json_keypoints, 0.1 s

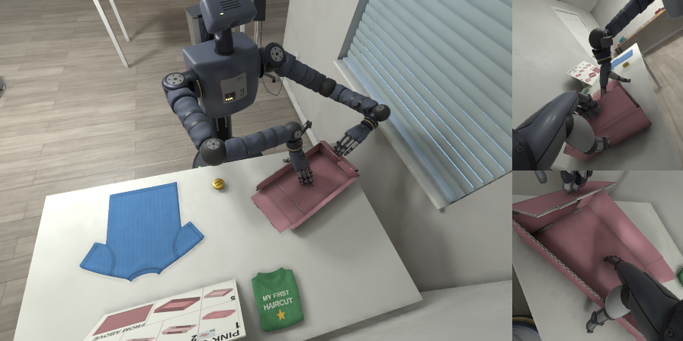R 493 90 799, -25 -6 -97, 94 22 -26, 96, tips 4 -4 123, 25 134 106, 5 155 100, -16 135 106, -37 120 89. L 548 288 867, 4 -46 -89, -8 88 -47, 48, tips 15 -15 124, 21 -79 125, 4 -78 125, -12 -79 122, -28 -81 109. Base. Camera 856 -404 1677, -42 32 -85, 54 84 5
{"right": {"points": [523.0, 97.6, 914.5, 438.3, 77.5, 813.6, 547.5, 102.7, 783.6], "thumb": [4.3, -4.1, 122.6], "index": [25.2, 134.3, 106.3], "middle": [4.7, 155.4, 100.0], "ring": [-15.8, 134.9, 106.5], "little": [-36.5, 120.3, 88.6]}, "left": {"points": [542.2, 344.0, 973.5, 544.7, 318.5, 851.4, 550.4, 258.4, 883.1], "thumb": [15.2, -15.2, 124.5], "index": [21.0, -79.0, 124.8], "middle": [3.9, -78.0, 125.3], "ring": [-12.2, -79.0, 121.5], "little": [-27.7, -81.2, 109.2]}, "base": [0.0, 0.0, 0.000]}

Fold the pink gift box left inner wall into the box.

{"right": {"points": [526.4, 97.5, 908.3, 438.7, 76.9, 810.2, 546.9, 101.9, 776.7], "thumb": [3.7, -3.2, 122.7], "index": [26.3, 131.9, 108.8], "middle": [4.5, 151.4, 104.6], "ring": [-15.0, 130.2, 111.6], "little": [-36.5, 120.1, 88.8]}, "left": {"points": [543.5, 344.0, 972.4, 545.9, 318.6, 850.3, 551.6, 258.5, 882.0], "index": [21.0, -77.9, 125.8], "middle": [3.9, -78.3, 126.0], "ring": [-12.2, -79.4, 121.5], "little": [-27.5, -81.7, 109.3]}, "base": [-0.1, 0.0, 0.000]}
